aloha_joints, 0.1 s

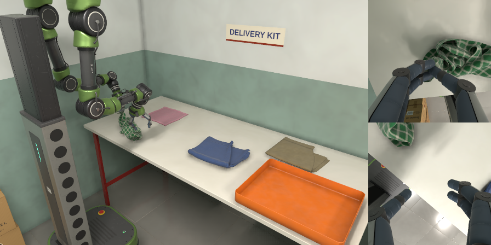R joints -5 -15 107 26 -108 44, 367 -153 958, 25 0 -97, 77 -61 20, 64, tips 0 -42 145, 12 40 147, -12 40 147. L joints 9 2 84 38 -95 66, 483 214 930, 14 0 -99, -22 -97 -3, 0, tips 0 7 143, 12 1 146, -12 0 145. Torso joints 842. Base. Camera -575 -1377 1704, 66 62 -43, 67 -74 -2
[0.159, 0.040, 1.473, 0.664, -1.663, 1.148, 0.00, 0.000, 0.007, 0.143, 0.012, 0.001, 0.146, -0.012, 0.000, 0.145, -0.082, -0.257, 1.869, 0.454, -1.878, 0.761, 0.51, 0.000, -0.042, 0.145, 0.012, 0.040, 0.147, -0.012, 0.040, 0.147, 0.842, 0.000, 0.000, 0.000]

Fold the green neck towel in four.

[0.146, 0.024, 1.516, 0.658, -1.669, 1.135, 0.00, 0.000, -0.015, 0.131, 0.012, 0.020, 0.135, -0.012, 0.017, 0.135, -0.082, -0.257, 1.869, 0.454, -1.878, 0.761, 0.51, 0.000, -0.041, 0.145, 0.012, 0.040, 0.147, -0.012, 0.040, 0.146, 0.842, 0.000, 0.000, 0.000]
